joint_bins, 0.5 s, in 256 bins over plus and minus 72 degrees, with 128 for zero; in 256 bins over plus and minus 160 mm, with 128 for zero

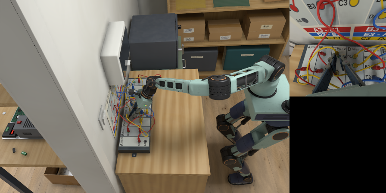R joints -41 73 -65 83 -76 -51 109, 755 108 851, 54 19 -82, 33 -94 -1, 12. Torso joints 333. Base. Camera 506 942 2005, 12 -65 -75, -99 -7 -10

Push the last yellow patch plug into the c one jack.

129 130 131 127 131 130 126 0 128 128 128 128
